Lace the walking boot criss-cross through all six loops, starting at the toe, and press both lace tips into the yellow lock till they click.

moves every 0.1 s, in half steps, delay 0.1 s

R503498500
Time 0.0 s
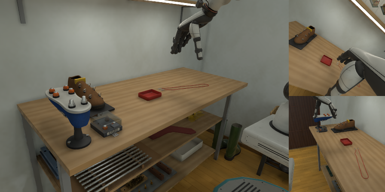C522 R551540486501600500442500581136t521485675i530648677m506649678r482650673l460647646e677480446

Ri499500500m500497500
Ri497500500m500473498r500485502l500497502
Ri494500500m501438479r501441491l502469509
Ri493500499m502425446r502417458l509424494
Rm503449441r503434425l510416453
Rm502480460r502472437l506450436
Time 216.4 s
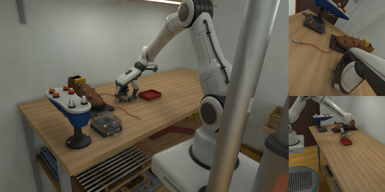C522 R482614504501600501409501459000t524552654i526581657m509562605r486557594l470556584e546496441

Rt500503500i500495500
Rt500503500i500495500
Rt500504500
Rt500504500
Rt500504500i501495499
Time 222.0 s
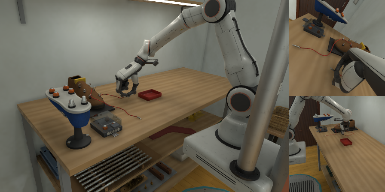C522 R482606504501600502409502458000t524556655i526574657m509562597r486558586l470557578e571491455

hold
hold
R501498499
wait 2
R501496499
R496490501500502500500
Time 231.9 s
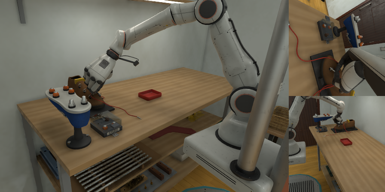C522 R443593482460586531464516408000t524557655i526574657m509562596r486559585l470557577e561493446

R506502503486508496500
R506502503482510495500
R506504503479512495500
R508504503479516498500
R508504500482516498500
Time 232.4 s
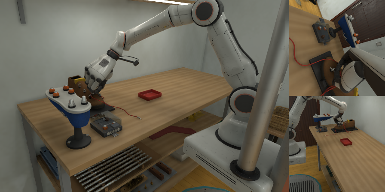C522 R445595482466592521455504411000t524557655i526574657m509562596r486559585l470557577e560495450

R508502500485514498500
R506502500489512499500
R506502500493508501500
Rr500500501
Ri501497498
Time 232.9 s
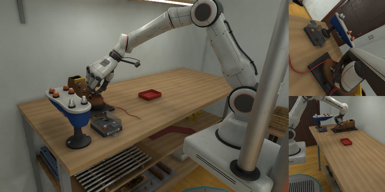C522 R446595482469594514446494416000t524557655i526574657m509562596r486559585l470557577e560495451

R504500499500500500500t501504498i501496498m500500499r500500499
Rr500501498l500501499
Rt501505498m500501497r499501497l500501498
hold
Rt500502498i500499498m500500501r500500501l501499501
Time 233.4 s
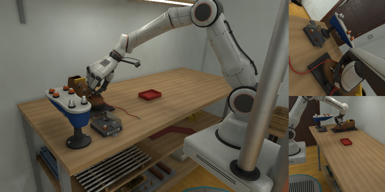C522 R446595482469594514445494416000t524557655i527574657m509563594r486559583l469558576e560495451

Rt500496499i499505499m500498506r500498507l501497504
Rt500493500i499509500m500499505r500499505l500499504
Rt500493500i499509500m500500503l500500503
Rt500496500i499507500m500500503r500500503l501500502
Ri499503500m500500503l501500502
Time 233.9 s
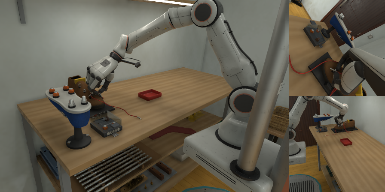C522 R446596482469594514446494416001t524550654i526582656m509562599r486558589l469556580e560495451

Ri500501501m500500503r500500503l501500502
Rm500500503r500500503l500500503
Rm500500503
Rm500500503r500499501
Ri499501501l501500501
